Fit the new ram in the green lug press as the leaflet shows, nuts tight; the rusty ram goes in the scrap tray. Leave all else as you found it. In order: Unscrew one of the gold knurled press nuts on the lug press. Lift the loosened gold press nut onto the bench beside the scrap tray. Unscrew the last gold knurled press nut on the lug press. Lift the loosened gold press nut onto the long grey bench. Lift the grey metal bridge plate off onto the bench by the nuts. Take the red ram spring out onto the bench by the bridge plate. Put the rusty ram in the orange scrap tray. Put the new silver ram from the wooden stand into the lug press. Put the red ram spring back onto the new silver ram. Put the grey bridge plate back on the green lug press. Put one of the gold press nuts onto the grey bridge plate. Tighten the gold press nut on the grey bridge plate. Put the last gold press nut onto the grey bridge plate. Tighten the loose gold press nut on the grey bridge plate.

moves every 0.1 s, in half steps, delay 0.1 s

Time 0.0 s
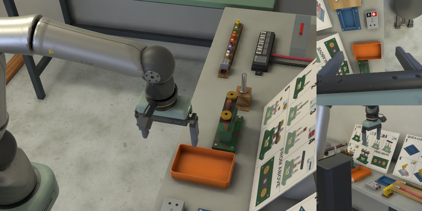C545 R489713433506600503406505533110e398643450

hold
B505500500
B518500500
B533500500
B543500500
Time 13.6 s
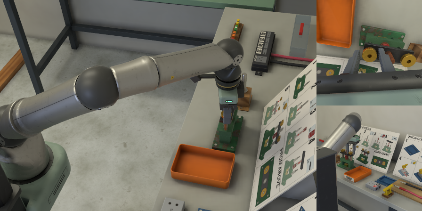C545 R529755489500600500513500599039e451679446

R500500500500608500500
R500500500500608500500
R500500500500608500500e494486522
R501500502500608500500
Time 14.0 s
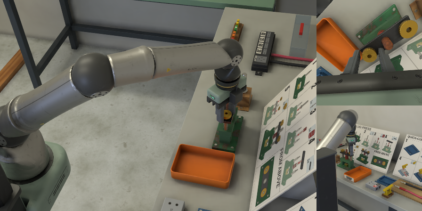C545 R529755489500600500583500556039e449674452

R500500500500608500500
R500498500500606500500
R500498500500606500500
R500500500500608500500e495490524
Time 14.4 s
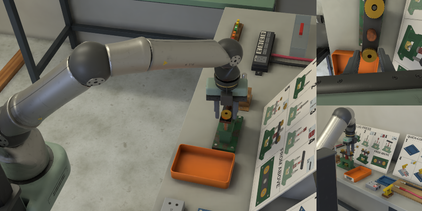C545 R529755489500600500597500477039e448671458

R500500500500608500500
R500500500500608500500
R500500500500608500500
R500500500500608500500e497494523
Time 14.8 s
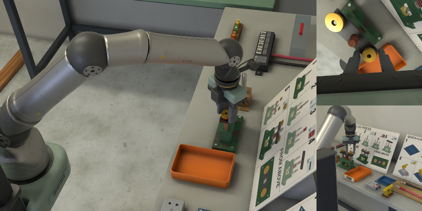C545 R529755489500600500548500412039e446669464

R500500500500606500500
R500500500500606500500
R498500501500608500500
R500500500500608500500
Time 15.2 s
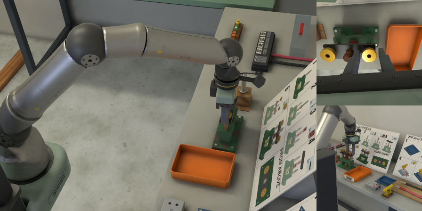C545 R529755489500600500467500405039e445667470

R500500500500608500500e498496520
R500500500500608500500
R499500498500606500500
R500500500500606500500
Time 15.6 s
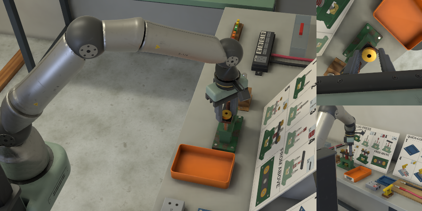C545 R529755489500600500408500461039e444666475

R500500500500608500500
R500500500500608500500e496500521
R500500500500608500500
R500500500500600500500
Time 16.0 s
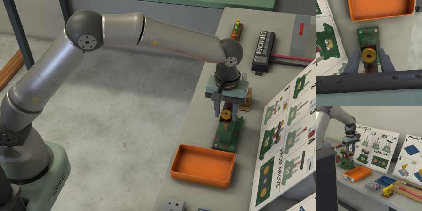C545 R529755489500600500409500542039e444666481

R501500502500560500500
R500500500500520500500
hold
hold
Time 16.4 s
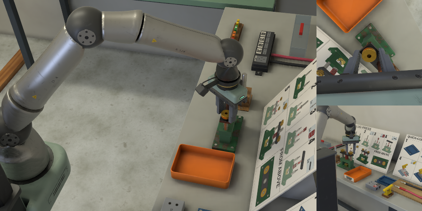C545 R529755489500600500440500580039e444666485

R500500500500452500462
R500500500500406500500
R500500500500394500500e502498469
R500500500500392500500
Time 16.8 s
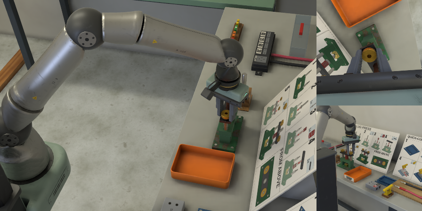C545 R529755489500600500415500553029e444666483

R500500500500392500500
R500500500500392500500
R500500500500392500500
R500500500500392500500e502502469
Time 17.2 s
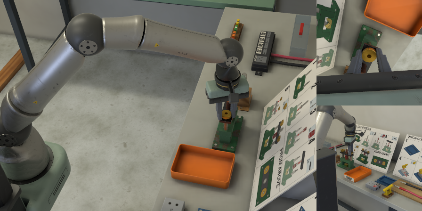C545 R529755489500600500404500473029e444666477

R500500500502394499500
R500500500502392499500
R500500500500392500500
R500500500500392500500
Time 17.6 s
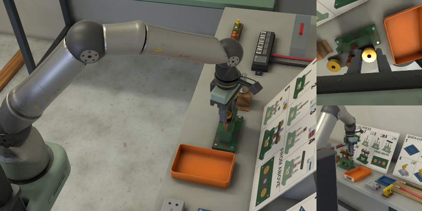C545 R529755489500600500446500416029e445667470

R500500500500392500500e504508468
R500500500500392500500
R500500500500392500500
R500500500500392500500
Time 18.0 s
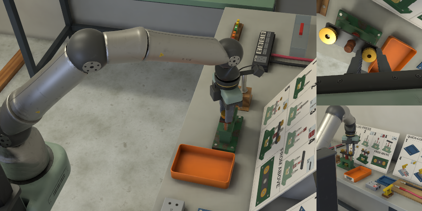C545 R529755489500600500536500407029e446669464

R500500500500392500500e506512469
R500500500500394500500
R500500500500394500500
R500500500500392500500
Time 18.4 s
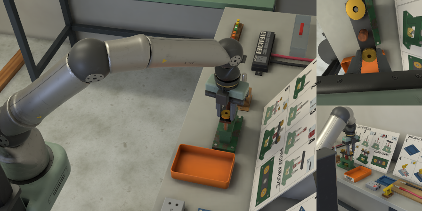C545 R529755489500600500589500455029e447671458

R500500500500392500500e507518471
R500500500500392500500
R500500500500392500500
R500500500500392500500
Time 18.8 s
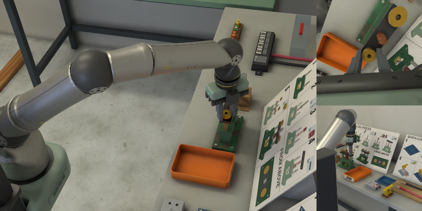C545 R529755489500600500589500545029e449674452

R500500500500392500500e510522472
R500500500500392500500
R500500500500392500500
R500500500500408500510
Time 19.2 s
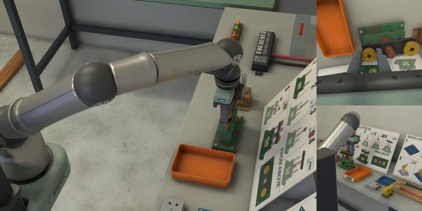C545 R529755489500600500526500596029e451679447

R500500500500486500509
R500500500500568500500e496490511
R498500501500602500500
R500502500500608500500
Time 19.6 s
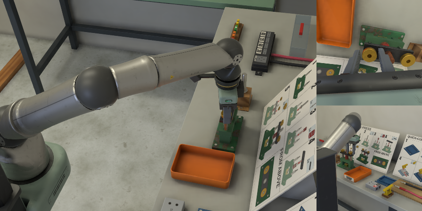C545 R529755489500600500514500599038e451679446

R500500500500608500500
R500498500500608500500e494482522
R500498500500606500500
R500500500500608500500
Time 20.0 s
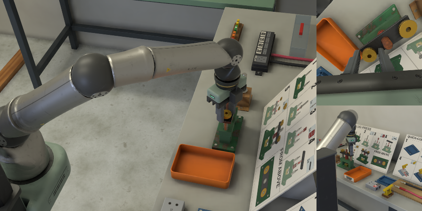C545 R529755489500600500583500556038e449675451

R500500500500608500500
R500500500500608500500
R500500500500606500500e495490524
R500500500500608500500
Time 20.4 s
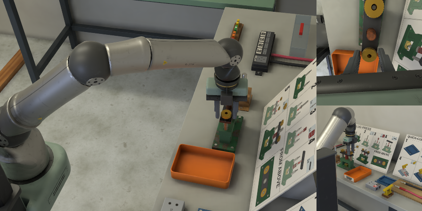C545 R529755489500600500597500476038e447671458

R500500500500608500500
R499500503500606500500
R500500500500606500500e496492521
R499500498500608500500
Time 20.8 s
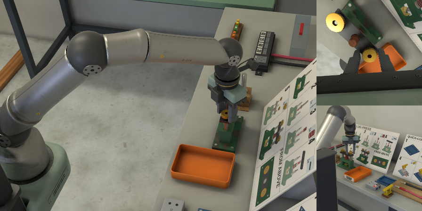C545 R529755489500600500548500412038e446669464

R500500500500608500500
R501500502500608500500
R500500500500608500500
R500500500500606500500e495496519
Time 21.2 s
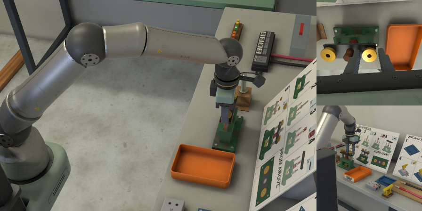C545 R529755489500600500467500406038e445667470

R500500500500606500500
R501500497500608500500
R500500500500608500500
R500500500500608500500
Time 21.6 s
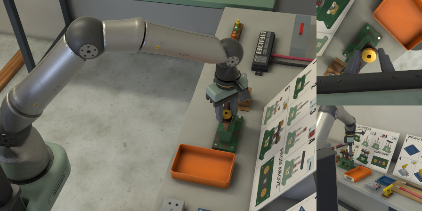C545 R529755489500600500408500461038e445666475

R500500500500608500500
R500498500500606500500e495498519
R500500500500606500500
R500500500500600500500
